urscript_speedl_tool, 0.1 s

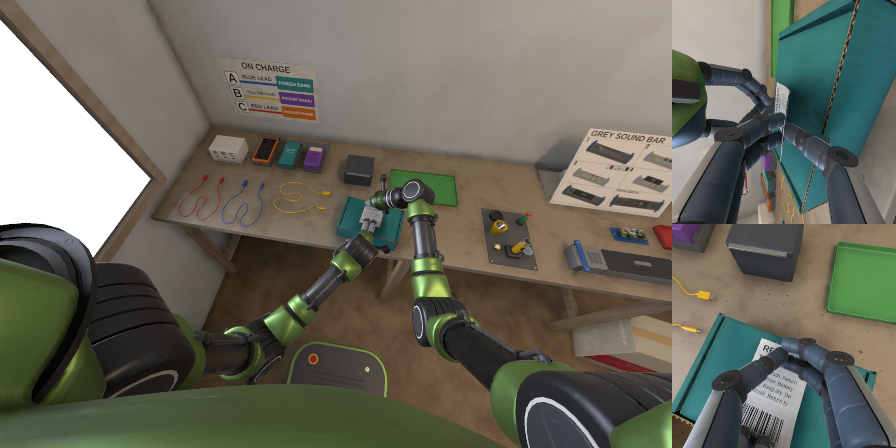R 149 765 553, -7 85 53, 99 0 14, 0, tips 0 -4 143, 12 6 146, -12 4 146. L 120 772 461, 28 37 89, -11 93 -35, 0, tips 0 7 144, 12 -6 146, -12 -6 147. Base. Camera 874, 0 86 52, 100 0 0

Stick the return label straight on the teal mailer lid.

speedl(in_tool([-0.016, 0.002, 0.032, 0.00, 0.00, 0.00]), a=5) # right
rq_move(255) # right
set_thumb([0.000, 0.000, 0.000]) # right
set_index([0.000, 0.000, 0.000]) # right
set_middle([0.000, 0.000, 0.000]) # right
speedl(in_tool([0.000, 0.000, 0.000, 0.00, 0.00, 0.00]), a=5) # left
rq_move(255) # left
set_thumb([0.000, 0.000, 0.000]) # left
set_index([0.000, 0.000, 0.000]) # left
set_middle([0.000, 0.000, 0.000]) # left
set_base([0.000, 0.000, 0.00])
